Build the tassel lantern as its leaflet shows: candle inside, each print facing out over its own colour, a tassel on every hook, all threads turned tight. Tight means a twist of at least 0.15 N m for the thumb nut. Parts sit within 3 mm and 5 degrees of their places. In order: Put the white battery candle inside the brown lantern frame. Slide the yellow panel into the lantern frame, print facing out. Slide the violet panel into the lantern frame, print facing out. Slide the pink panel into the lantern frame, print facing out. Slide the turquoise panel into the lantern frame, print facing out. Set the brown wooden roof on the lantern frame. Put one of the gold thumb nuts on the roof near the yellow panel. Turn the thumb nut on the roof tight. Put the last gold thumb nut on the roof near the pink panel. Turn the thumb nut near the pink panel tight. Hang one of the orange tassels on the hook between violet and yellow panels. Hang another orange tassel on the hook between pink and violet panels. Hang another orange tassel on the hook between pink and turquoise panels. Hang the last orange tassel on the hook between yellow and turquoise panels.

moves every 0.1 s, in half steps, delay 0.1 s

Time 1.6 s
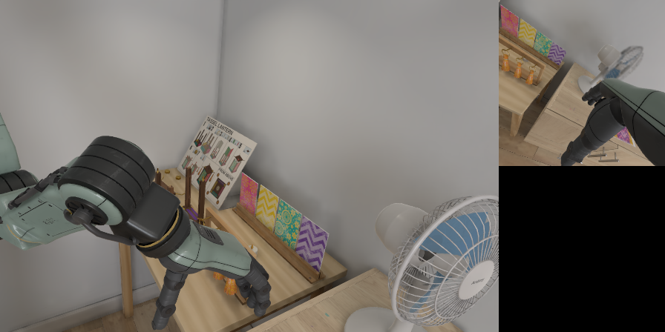C522 R494593340500600500589500546115t519487648i527625649m505626650r484626645e407575367

hold
R503500515t500503501i500496501m500496500r500496500
R507498538t500507501i500493501m500493500r500493500
R512500565498498500500t500510501i500491500m500490500r500490500
R518502591496496499500t500511500i500490500m500489500r500490500
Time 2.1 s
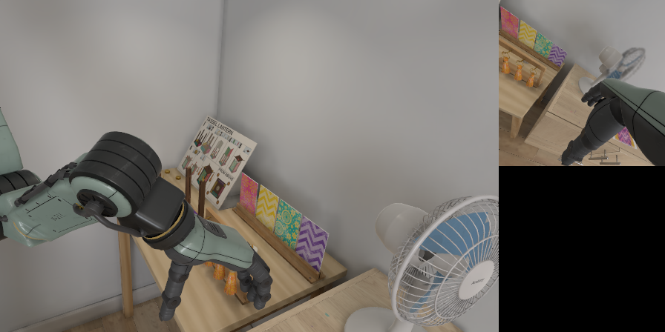C522 R496593346500600500589500546108t519492649i527619650m505620650r484621645e407575368

R521504606t500510500i500490500m500489500r500489500
R523510610498498500500t500511500i500490500m500489500r500489500
R523514608498496500500t500511500i500490500m500489500r500489500
R521518608498496500500t500511500i500489500m500489500r500489500
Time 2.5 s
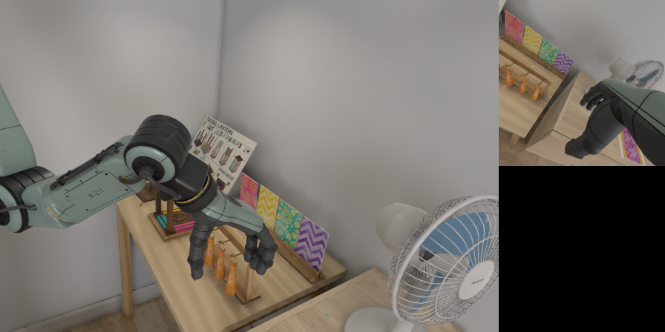C522 R500595369500600497588501548082t520506649i527606650m505607650r484607645e407578379

R521520606498496500500t500511500i500489500m500489500r500489500
R521526606498496500500t500510500i500490500m500495500r500495500
R521528606t500503500i500496500m500495500r500495500
R522530604498498498500t500502500i500497500m500496500r500496500
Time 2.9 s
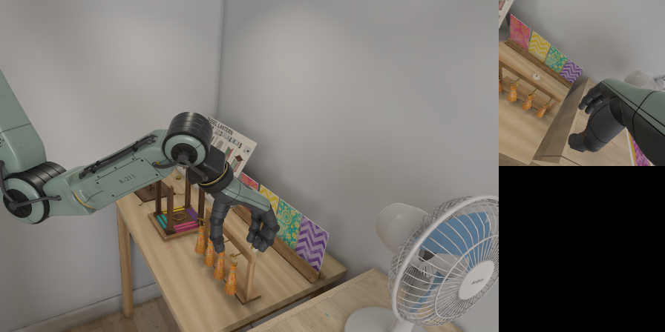C522 R505600392500600495587503550057t520519649i527593650m505596650r484596645e406580389

R522534604498496498500i500498500m500499500
R520538601498496500500t500509499i500493499m500498499
R520542601t500502500i500500499m500499500
R520544599498498498500t500505500i500498500m500497500
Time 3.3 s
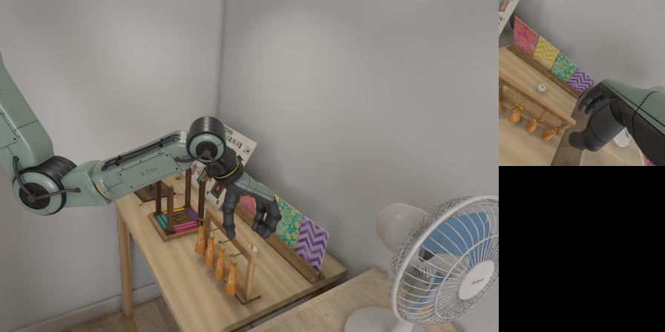C522 R509607414500600493586504552049t520523648i527588650m505593649r484592645e406581398

R520546599498496498500t500497500i500504500m500500501
R521548597498496498500
R521550595i500502500m500501500
R519554595498498498500
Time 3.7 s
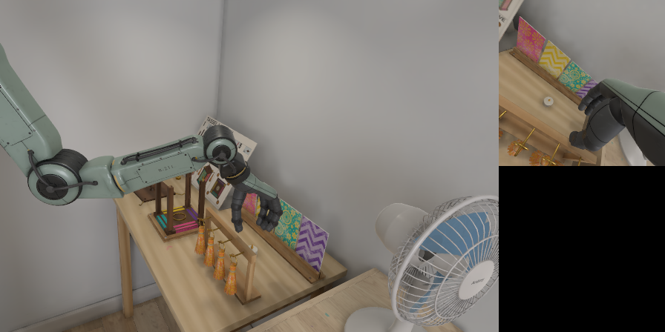C522 R514618436500600491584505553051t519521648i527592649m505592650r484592645e408580406

R519556593498496500500
R520560589
R515568572500498498500
R509580548
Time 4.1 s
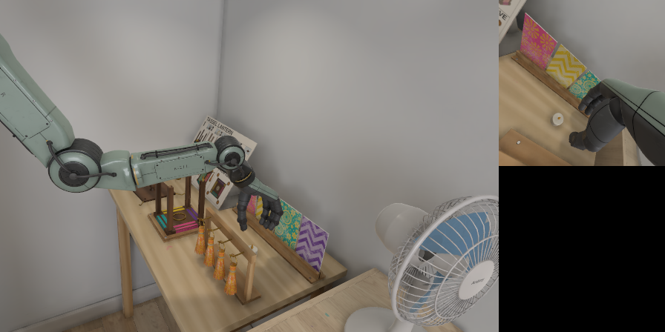C522 R518631456500599489583506555052t519521648i527592650m505592650r484592645e413576414

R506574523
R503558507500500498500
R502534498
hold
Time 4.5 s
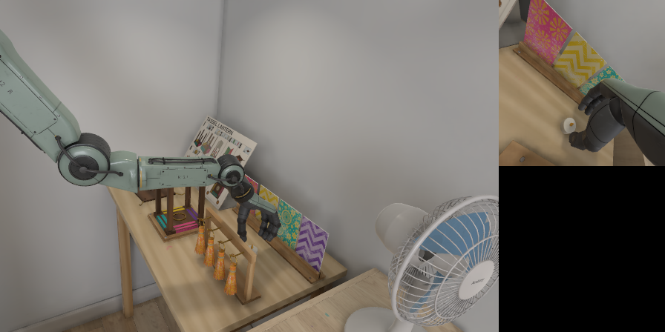C522 R519645461500599489583506555052t519521648i527592650m505592650r484592645e416574418

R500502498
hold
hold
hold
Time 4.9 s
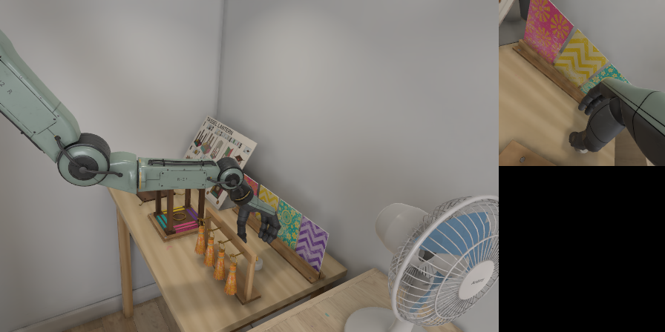C522 R519646461501599489583505555052t519521648i527592650m505592650r484592645e416574418

hold
R503500492500506500500
R505500485500514500500
R506500477500524500500
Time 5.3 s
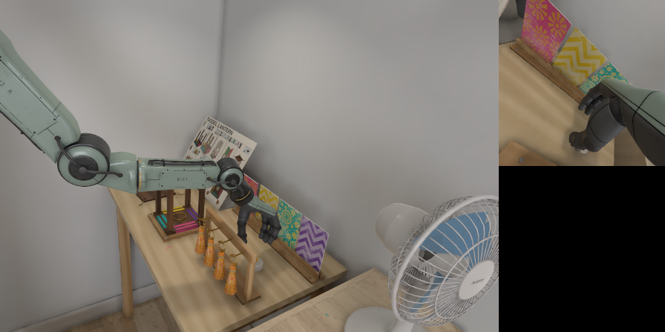C522 R519646460501599489585505553052t519521648i527592650m505592650r484592645e416574418

R507500471500532500500
R508500465500538500500
R511500461500542500500
R511500463498538500500
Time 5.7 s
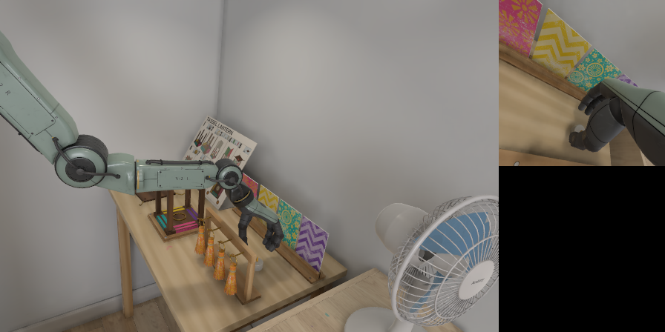C522 R521646453498599490595505529052t519521648i527592650m505592650r484592645e415575417

R508500469498530500500
R506500479498522500500
R504500487500516500500
R501500492
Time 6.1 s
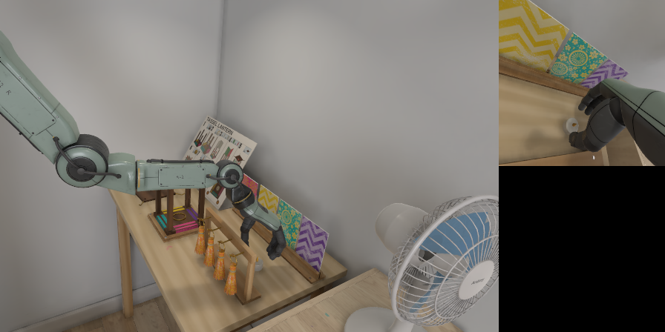C522 R523646447496599490600505508052t519521648i527592650m505592650r484592645e415574417

hold
R500500500
hold
R500502500
R500516502
R498532502
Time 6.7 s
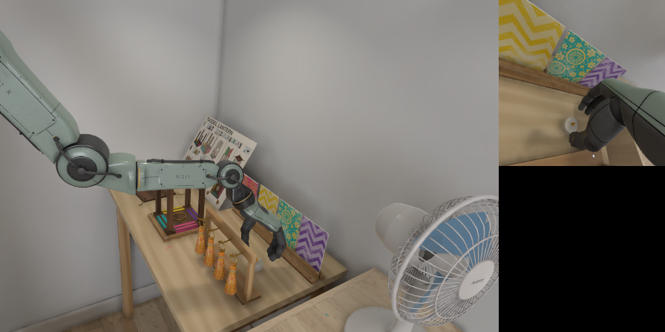C522 R523646446495599490600505507052t519521648i527592650m505592650r484592645e415574417

R498540502
R500540500
R500532500
R500520500
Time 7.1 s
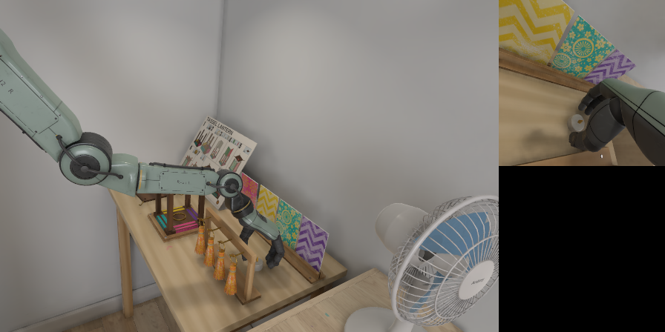C522 R523654447495599490600506507052t519521648i527592650m505592650r484592645e417573418

R500508500
R500502500
hold
hold
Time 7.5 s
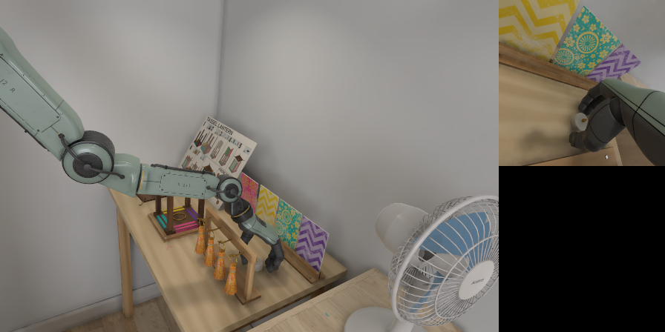C522 R523657447495599490600505507052t519521648i527592650m505592650r484592645e418572418

Rt500502500i500499500m500498500r500498500
Rt500505500i500495500m500495500r500495500
Rt500509500i500492500m500491500r500491500
Rt500511500i500490500m500490500r500490500
Rt500501500i500501500m500499500r500495500
Rt500504500i500498500m500499500r500496500
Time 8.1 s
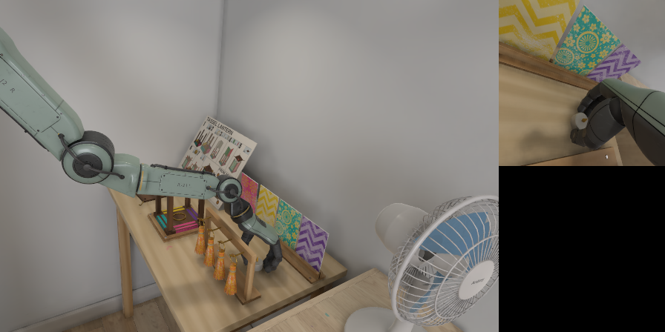C522 R523657447495599490600505507036t520529648i527584650m505584650r484584646e418572418

Rt501507498i500496499m500498499r500497500
Rt501511498i500492499m500495499
Rt500507498i500495499m500497499r500498500
Rt500507499i500495499m500497499r500498500
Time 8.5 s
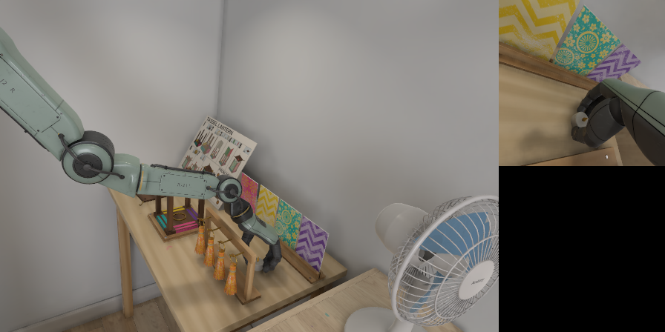C522 R523657447495599490600505507031t520532648i527583650m505582650r484579646e418572418

Ri500495499m500497499
hold
Rt501508498i500494499m500496499r500499500
Rt501509498
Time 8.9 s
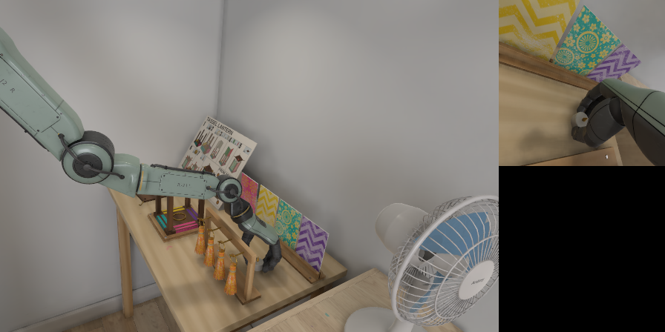C522 R523657447495599490600505507030t520532648i527582650m505582650r484577645e418572418

hold
R500496500t500510498i499494499
R498478502
R493458505
R481440513500496500500
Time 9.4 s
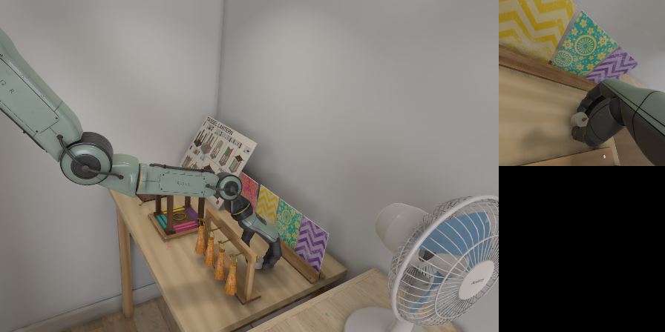C522 R522654447495599490600505507030t519533648i527582650m505582650r484576645e417573418

R467430522500492500500
R458424531500490500500
R451420536500490500500
R446422541500488502500
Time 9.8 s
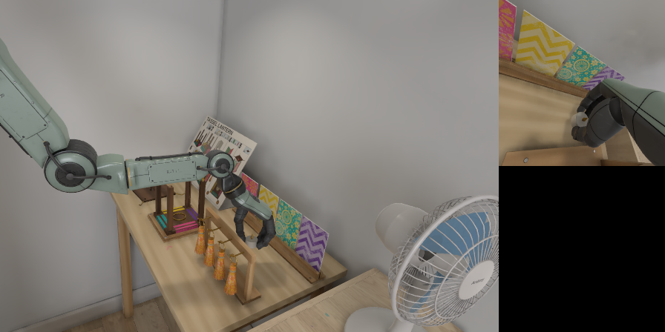C522 R515638452497599490599504512030t519533648i527582650m505582650r484576645e409578417

R441426542500486502500
R439430544500486502500
R437432545500486502500
R436436549500486502500
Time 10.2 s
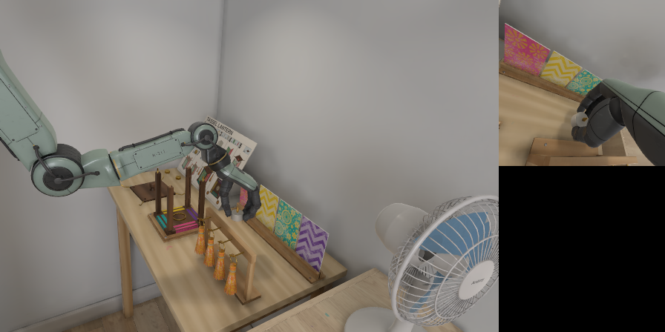C522 R502622461498599490597504522030t519533648i527582650m505582650r484576645e400582417

R432442550500486502500
R429448552500484502500
R427452556500484502500
R422460557499482504500
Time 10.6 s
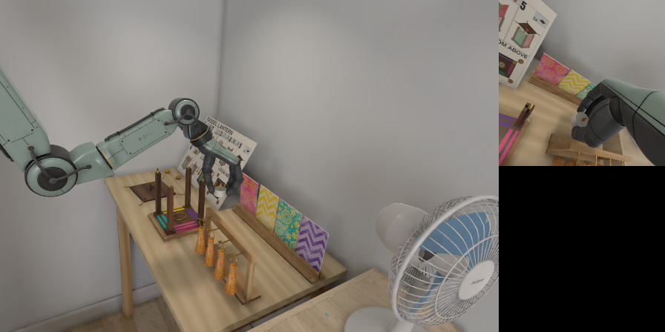C522 R487609472500599490594504533030t519533648i527582650m505582650r484576645e395583419

R420470559500482502500
R418482560500482502500
R418490560500482502500
R420502557500482502500
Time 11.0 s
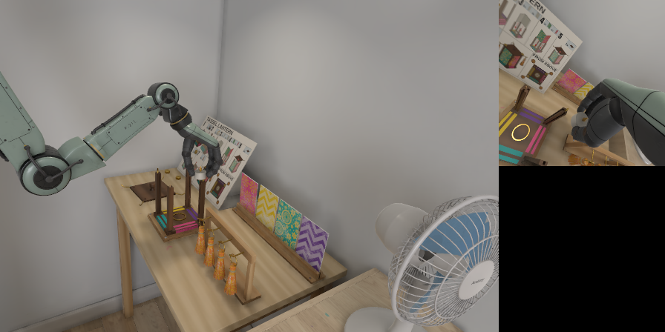C522 R469604485501599489589504545030t519533648i527582650m505582650r484576645e389585421

R429512554500484502500
R446516541502488502500
R462514528502492502500
R481508513
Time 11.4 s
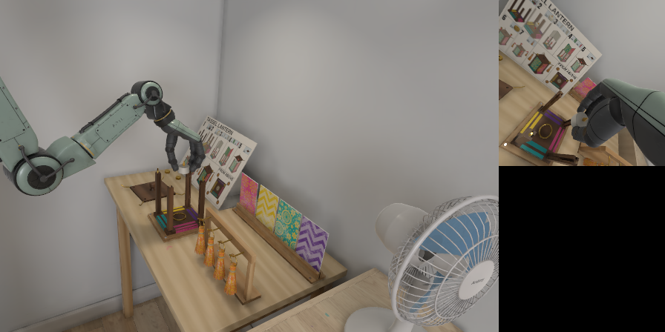C522 R455606495501599489584505554030t519533648i527582650m505582650r484576645e383586422

R495502505500498500500
R500500500
hold
R500502500
R498518502
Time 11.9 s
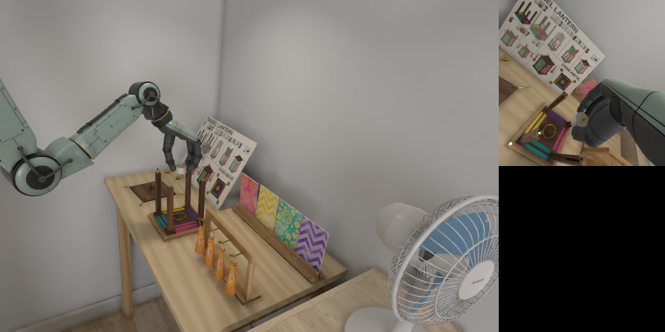C522 R454607496502599489583505555030t519533648i527582650m505582650r484576645e382586422

R495540503
R497564504
R498580502
R498588500
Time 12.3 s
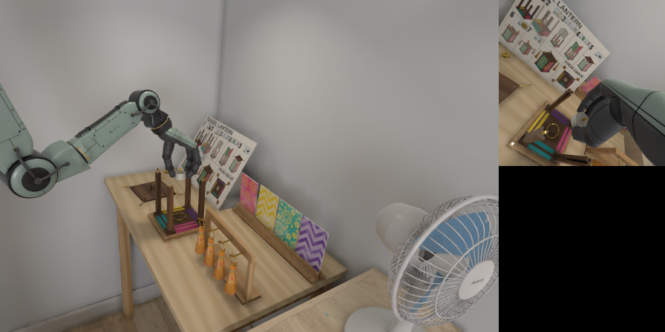C522 R453615496501599489583505555030t519533648i527582650m505582650r484576645e380587420

R500592500
R500592500
R500588500
R500578500
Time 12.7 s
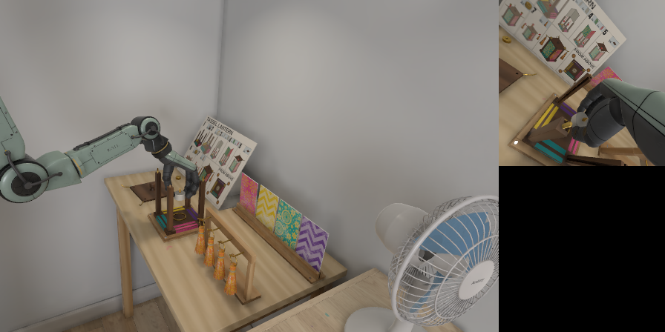C522 R453634497501599488583506555030t519533648i527582650m505582650r484576645e377588416

R500564498
R500542498
R500524500
R500516500
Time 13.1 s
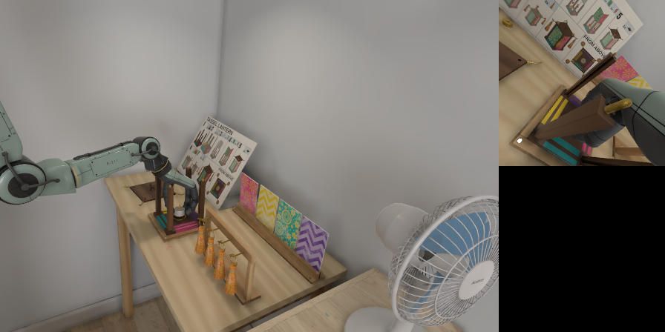C522 R453649496501599489583505555030t519533648i527582650m505582650r484576645e376588415

R500514500t501509498i500493498
R500508500
hold
hold
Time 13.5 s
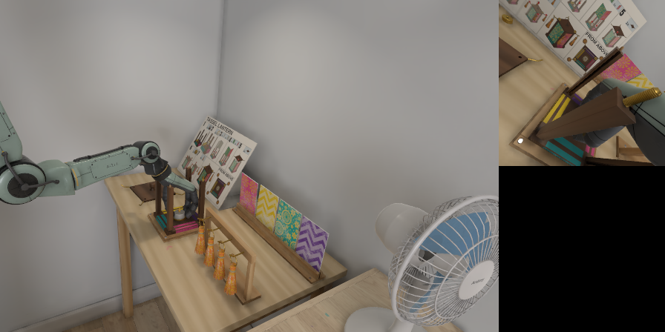C522 R453651497502599489583505555030t519532648i527581650m505581649r484576645e376588415

Rt500505499i500496499m500498500
Rt500501500i500499500m500499500
Rt500499500i500501500m500501500r500501500
hold
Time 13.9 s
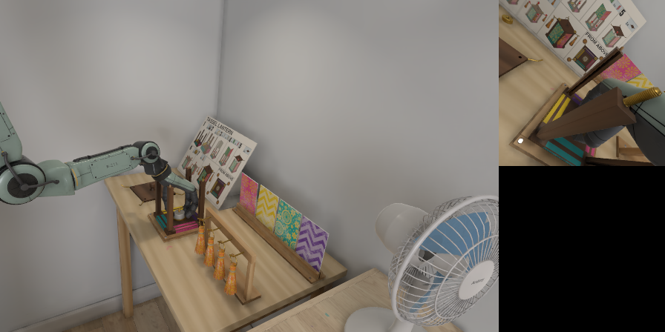C522 R453651497502599489583505555031t519531649i527582650m505581650r484576645e376588415

Rt500500499i500502500m500502500r500502500
R500502500t500499500m500502500r500502500
Rt500496500i500505500m500506500r500505500
Rt500493500i500507500m500508500r500509500
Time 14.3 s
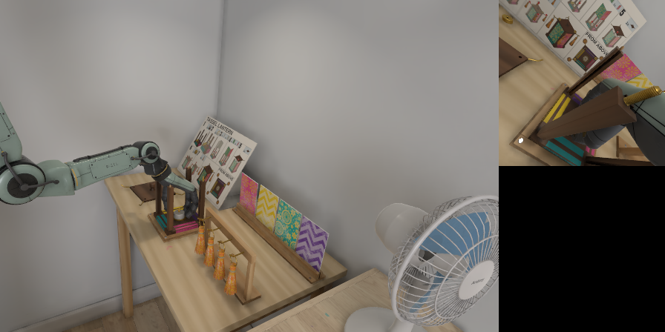C522 R453651496502599489583505555034t519530648i527584650m505582649r484579645e376588415

Ri500508500m500509501r500510500
Rt500497500i500503500
Ri500499500m500500501
hold
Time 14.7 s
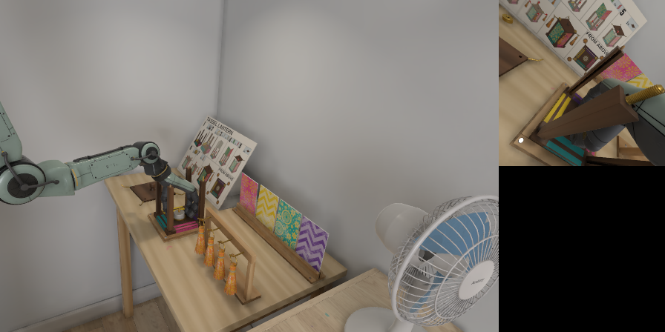C522 R453652496501599489583505555048t519523648i527591650m505592650r484589646e376588415

hold
R500478500
R500452500
R500428500
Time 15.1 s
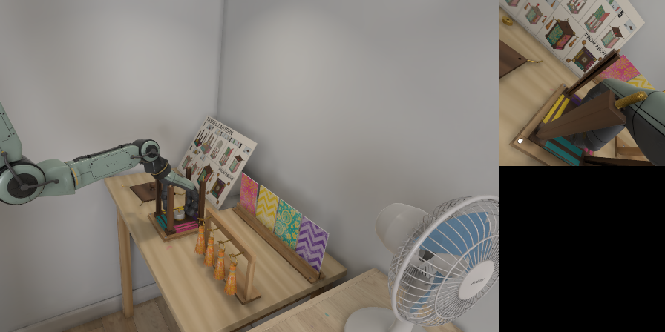C522 R453648497502599489583505555046t519524648i527589650m505589650r484589646e376588415

R500410500
R500400500
R500396500
R500394500
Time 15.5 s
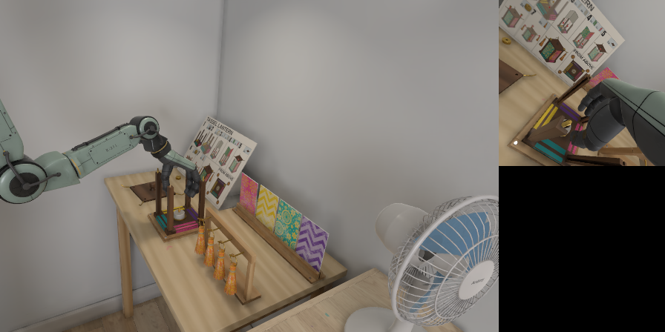C522 R453629496502599489583504555046t519524648i527589650m505589650r484589646e377588416

R504398501t500501500i500499500m500497499r500498500
R520408502500500502500t500505500i500496500m500494499r500495500
R540422501499500504500t500508501i500492501m500491500r500491500
R571452501499500504500t500510500i500490500m500490500r500493500
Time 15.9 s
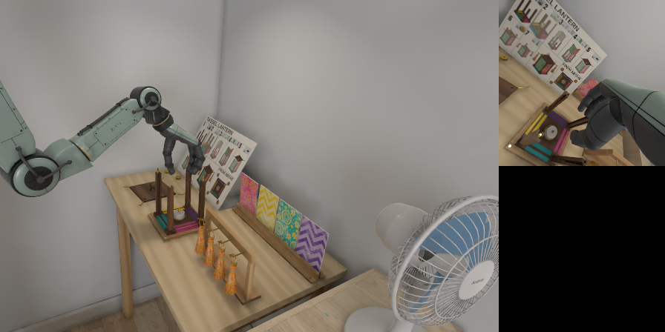C522 R456608497501599490583505555041t519526648i527586650m505585649r484586646e381586421

R595480501501500504500t500504500i500495500m500496500r500495500
R606498501503500505500t500504500i500496500m500496500r500496500
R606502499t500501500i500499500m501500500
R606506499502500502500t501505499i500496499m500498500
